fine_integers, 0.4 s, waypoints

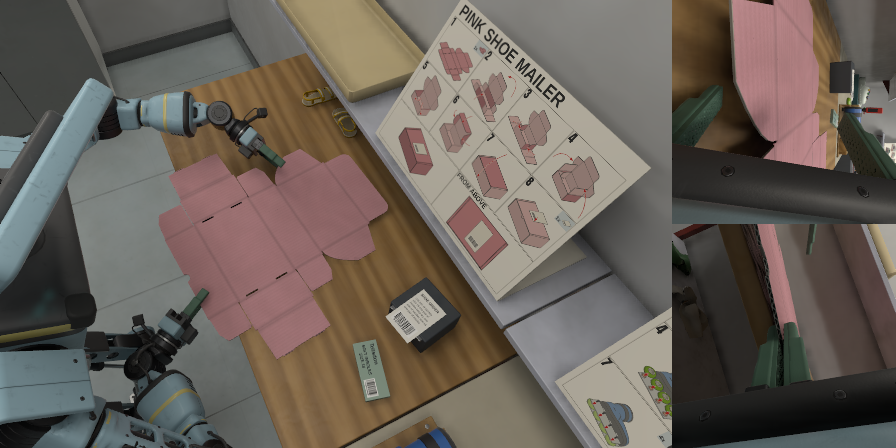R 343 -15 830, 84 54 6, 1 -13 99, 3. L 656 243 885, 49 -77 -41, -16 -54 83, 110. Base. Camera 422 -605 1905, 24 50 -84, 90 -43 0
34298,-1454,83038,9576,15343,17396,267,65589,24335,88486,20486,1291,6336,11000,0,0,0

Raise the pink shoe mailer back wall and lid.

34307,-1450,82851,9478,15476,17215,0,68304,20224,88527,20491,1305,6361,11000,-8,5,1
